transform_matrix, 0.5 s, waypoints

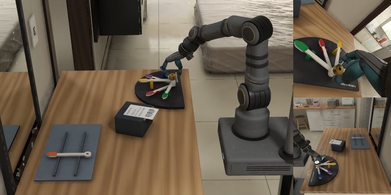R 358 -247 915, -1 1 -100, 93 -36 -1, 40, tips 13 13 105, 20 65 105, 5 65 105. Base. Camera 398 1547 1852, 4 -86 -50, -100 -2 -3
matrix: 0.363 0.932 -0.008 0.358 0.932 -0.362 0.015 -0.247 0.011 -0.013 -1.000 0.915; gripper: 0.040; thumb: 0.013 0.013 0.105; index: 0.020 0.065 0.105; middle: 0.005 0.065 0.105
base: 0.000 0.000 0.000

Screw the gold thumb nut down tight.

matrix: -0.740 0.673 0.001 0.358 0.673 0.740 0.007 -0.248 0.004 0.006 -1.000 0.914; thumb: 0.013 0.012 0.105; index: 0.020 0.066 0.105
